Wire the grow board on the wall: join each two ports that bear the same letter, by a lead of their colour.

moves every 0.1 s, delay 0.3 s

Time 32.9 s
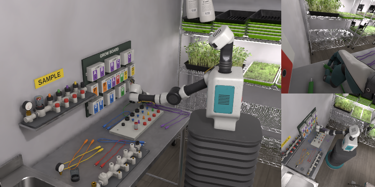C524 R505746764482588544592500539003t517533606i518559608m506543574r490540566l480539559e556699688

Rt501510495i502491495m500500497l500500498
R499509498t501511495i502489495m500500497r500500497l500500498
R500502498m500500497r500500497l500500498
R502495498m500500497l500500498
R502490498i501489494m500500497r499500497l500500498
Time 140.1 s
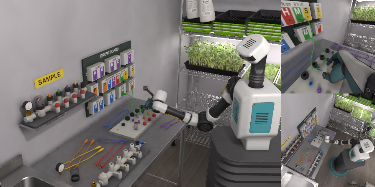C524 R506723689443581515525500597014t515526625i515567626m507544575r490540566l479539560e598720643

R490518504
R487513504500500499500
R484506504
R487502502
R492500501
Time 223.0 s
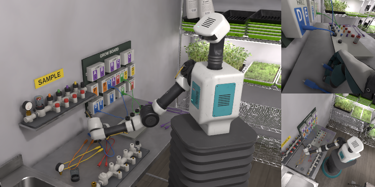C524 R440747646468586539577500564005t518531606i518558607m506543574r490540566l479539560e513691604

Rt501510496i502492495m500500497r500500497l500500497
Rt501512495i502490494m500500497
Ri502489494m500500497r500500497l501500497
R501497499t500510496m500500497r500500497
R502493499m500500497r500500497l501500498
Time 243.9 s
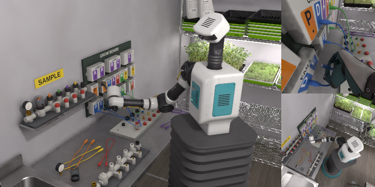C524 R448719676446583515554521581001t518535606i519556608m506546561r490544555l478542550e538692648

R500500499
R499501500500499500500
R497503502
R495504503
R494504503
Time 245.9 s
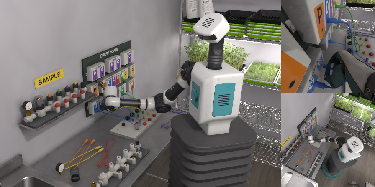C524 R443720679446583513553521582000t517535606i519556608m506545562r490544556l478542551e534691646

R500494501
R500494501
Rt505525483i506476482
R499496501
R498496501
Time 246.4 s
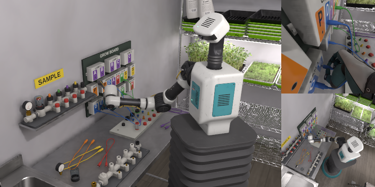C524 R443719679446583513553521582000t516535607i519556608m506545562r490544556l478542551e534691647

hold
hold
R499496499500503500500
R498495499500505499500
R495496501
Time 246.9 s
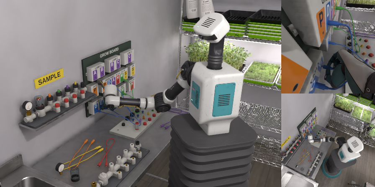C524 R443719679446583513553521582000t516535607i518556609m506545562r490544556l478542551e534690647

R493496503
R493496504
R493496503
R494497502501499502500
R494497503502498504500
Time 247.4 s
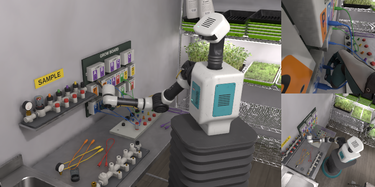C524 R442719680448584515557521580000t515535607i518556609m506545562r490544556l478542551e530690645

R494497503501498502500
R494496503499499498500
R493496503498502497500
R493496502499505499500
R493497501501504502500
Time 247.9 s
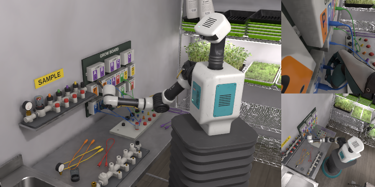C524 R441719680447583515555521581000t514536606i518556609m506545562r490544556l478542551e531690645

R494497501502502504500
R494497502502499502500
R494497502501497500500
R496497501500497499500
R498497500
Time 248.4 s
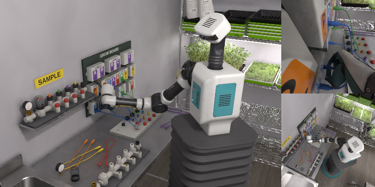C524 R441719680447583517559521577000t513536606i518556609m506545562r490544556l478542551e528690643

R499497500
hold
hold
R499498500t507525483
R500498499t506519488i504482487m500500503r500499502l500499501
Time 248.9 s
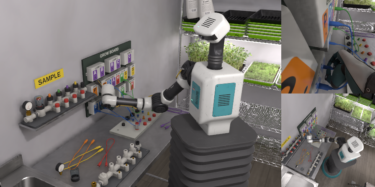C524 R441719680448584516557521579000t514536606i518556609m506545562r490544556l478542551e529690644

Rt504506496i501496495m500499506r500497504l501498505
Rt503496501i499507499m500499510r500499506
R503495498t503494501i499508499m500499508r500499504l500499504
R506492496t502493502i499508500
R512488493t501497499i500504500m500500502r500500502l500500502
R515484491t500500499i500500501r500500502
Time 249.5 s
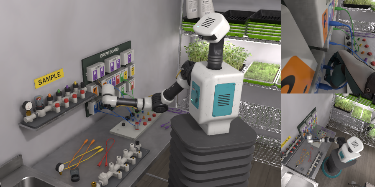C524 R441718680448584516557521579003t517534606i518560607m507543571r490541561l479540555e530690644

R516481490i500499500r500500502l500500502
R516482491r500500502
R513486493
R508490495r500499501l501499501
R504494497r500499501
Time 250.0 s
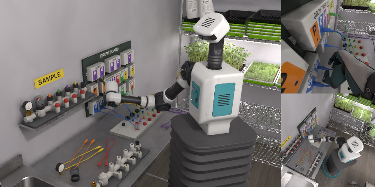C524 R447712677448584516557521579009t518530606i518565608m507543574r490541564l478540558e534690648

hold
hold
hold
R502499497499498500500t498489501i498512500
R503500493498495500500t497483508i498520509
R506500488497490499500t496485508i498517509
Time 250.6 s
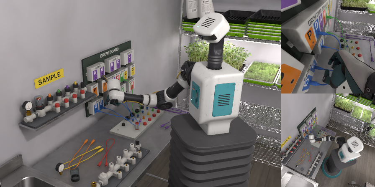C524 R450708675448584516557521579009t518530606i518564608m507543574r490540566l479539560e536689651

R509501482496484498500t497490506
R514503473495480497500t500494502
R518505465493477496500
R522506459492476494500
R525507457492476492500
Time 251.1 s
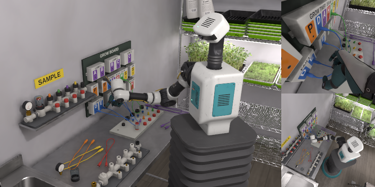C524 R453710669448585503543524587037t514512615i515584617m507543574r490540566l479539560e542687657

R525507460493479492500
R522506466494484493500
R516503476495489495500
R510502485497493496500
R504500492
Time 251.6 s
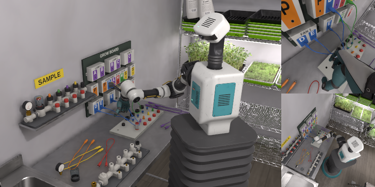C524 R466714648463589474510532594039t515509615i515584617m507543574r490540566l479539560e553679668

R500500496
R499499498
hold
hold
hold
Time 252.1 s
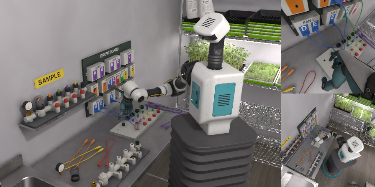C524 R470715643469589467504535593039t515509615i515584617m507543574r490540566l479539560e555677670

R499499498
hold
hold
R499499498
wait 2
B497499500
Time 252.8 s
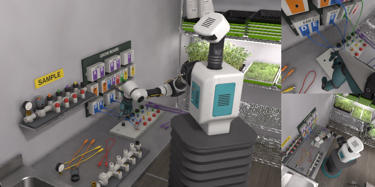C524 R470715643469589467504535593039t515509615i515584617m507543574r490540566l479539560e555677670

B487497500
B473495500
B460493500
B450491499
R505497501 B446490499
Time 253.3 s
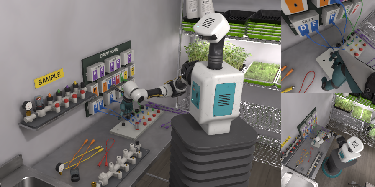C524 R471715644470590468504535594039t515509615i515584617m507543574r490540566l479539560e557678671

B448490499
B454491500
B464493500
B478496500
hold
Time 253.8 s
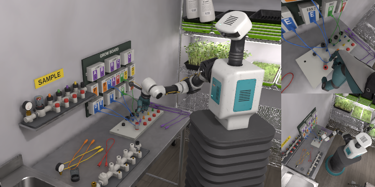C524 R498715656469589467504535593039t515509615i515584617m507543574r490540566l479539560e580677681

hold
hold
hold
hold
hold
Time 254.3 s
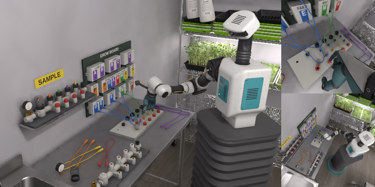C524 R504715659469589467504535593039t515509615i515584617m507543574r490540566l479539560e589680684

hold
hold
hold
R494500497499498501500
R488502495498496502500
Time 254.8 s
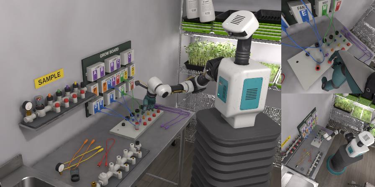C524 R504715659469589468504535593039t515509615i515584617m507543574r490540566l479539560e589678685

R479504493497492503500
R470506489496488505500
R462508483496484506500
R457509477497481508500
R454508471498479509500
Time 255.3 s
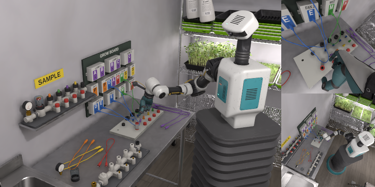C524 R498716657469587462495539592039t515509615i515584617m507543574r490540566l479539560e588682682

R455506466500478509500
R456504460501477510500
R457502455502477510500
R458500450504477510500
R460498446505476511500
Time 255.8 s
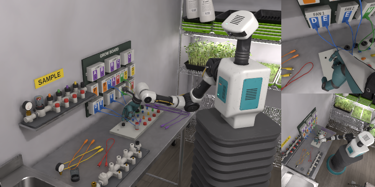C524 R476721643475581448458539582039t515509615i515584617m507543574r490540566l479539560e577696660

R464495443506477511500
R467493442507478511500
R471492441507479511500
R474493440508479511500
R477497439508480511500
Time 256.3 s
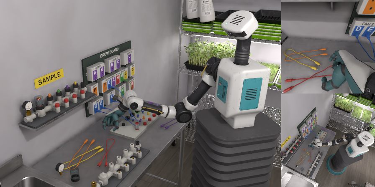C524 R455721616483582445422523558039t515509615i515584617m507543574r490540566l479539560e562700632

R480504442508482510500
R488520459505489507500
R497532479503496503500
R502532493501499501500
R503520498
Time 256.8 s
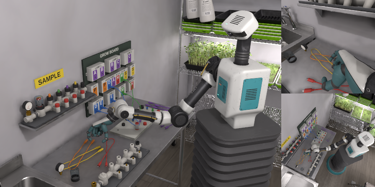C524 R443721586487586451404502528039t515509615i515584617m507543574r490540566l479539560e552694609

R503509499
R502502499
hold
hold
hold
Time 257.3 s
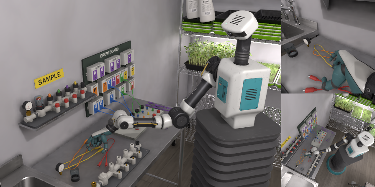C524 R443733582487587452403500526039t515509615i515584617m507543574r490540566l479539560e553694606

hold
R502498500
R503497501
hold
R502498500
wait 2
R501498495501500502500
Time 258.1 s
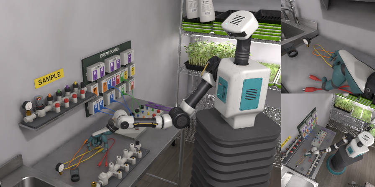C524 R443733583487587452404500526039t515509615i515584617m507543574r490540566l479539560e554694606

R502499489501500504500
R503502480502500507500
R503505475503501510500
R503513477503501509500
R503520484501500506500
R502520493500500503500
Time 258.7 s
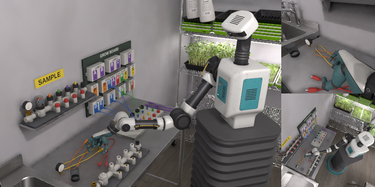C524 R443733579482587453404494526039t515509615i515584617m507543574r490540566l479539560e556695603

R501515498
R497507501
R494502502
R493500502
R492499502t498500501
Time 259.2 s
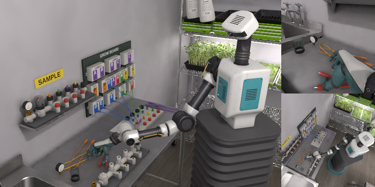C524 R443742572474585455405485527039t516510615i515584617m507543574r490540566l479539560e558695599

R491499502
R491499502
R492499502t498500500
R493498502
R496495501
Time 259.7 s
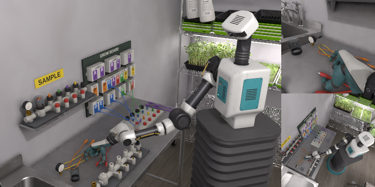C524 R439743573474586455405485527040t516509616i515584617m507543574r490540566l479539560e553692600

R500492500t499504496i500495492
R507487500499500496500t502512491i501488491
R514485501498500491500t502512492i501489493
R518489501497500490500t502509495i502490498
R518496501497500491500
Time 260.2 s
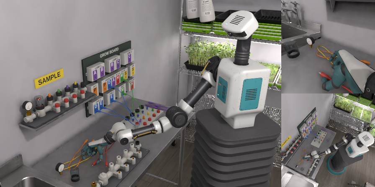C524 R436742574474586455405485527038t514510615i515582615m507543574r490540566l479539560e550689600

R512499500
R504498500500499498500
hold
Rt500501500
Rt500502500
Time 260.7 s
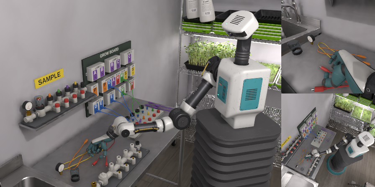C524 R443738575486586452404499528018t517523607i517568608m507543574r490540566l479539560e554693601

Rt501503500
R501498499500501500500t500502499i500496499
R500501497500504500500i500498499
R498505495500508500500i500501500
R497512494500511500500
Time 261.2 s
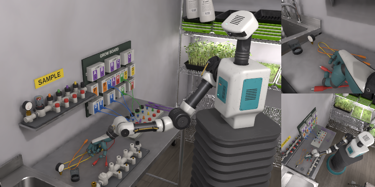C524 R443739575487587452404500527016t517525607i518568608m507543574r490540566l479539560e553692601

R497518493500512500500t500500501
R499517495500508501500
R501511497500503501500
R501504500
R502501500
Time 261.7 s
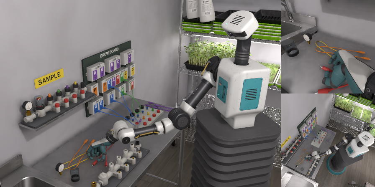C524 R442744573481587454408501540014t517526606i517568608m507543574r490540566l479539560e552691598

hold
Rt500505500i500495500
hold
Ri501495500
Ri500495500
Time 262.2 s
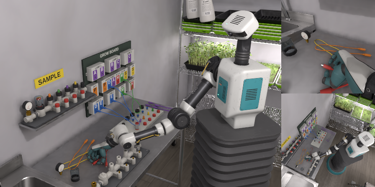C524 R441747573478587455410500543014t518527606i517568608m507543574r490540566l479539560e552690597

Ri500495500
Rt499502500i500495500
Rt499503500i500495500
Rt499504500i500495500
Rt500502499i501498499
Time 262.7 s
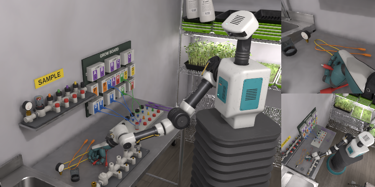C524 R441747573478587455410500543005t518531606i518560608m507543574r490540566l479539560e552690597

Rt500507497i501493496m500500498r500500498l500500498
Rt501511494i502489493m500500497r500500497
Rt501512494i503488493m500500497l501500497
R502499500i502489494m500500497r500500497
R502496500m500500497r500500497l501501497
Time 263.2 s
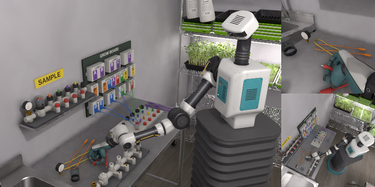C524 R441747573478587455410500543002t518533606i519557608m507543573r490540565l479539559e552690597

R501491499m500500497r500500497
R501486499t500508496i501492496m500500497r500500497l500500498
R501482499t500505498i501495498m500500497r500501497l500500498
R501478500m500500497l500500498
R501473499i501494497m500500497r499501498l500501498
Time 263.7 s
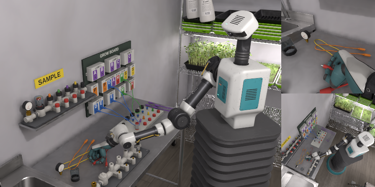C524 R442746573479587455410500543000t518534606i519556608m507543568r490540561l479540555e552690597

R501472499m500501498
R501474499
R501480500m500501499r500501499l500501499
R501486500
R501492499
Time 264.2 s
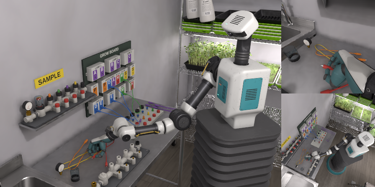C524 R442735573479587455410500543001t518534606i518557608m507544564r490541557l479540552e554691596

hold
hold
hold
R501493499500501500500t501508496i502491495r500501500
R500486499500503501500t501511494i502488493
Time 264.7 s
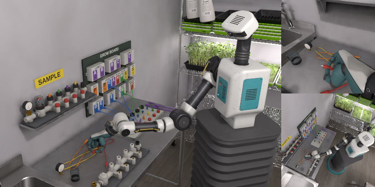C524 R441729573479587455409500543002t518534606i518557608m507545563r490542556l478541551e554691596

R499474498499505502500
R499463498498507502500t501512494
R500450500497511503500
R502441504496514504500t504513494
R505438510496516504500t505514492i495490493
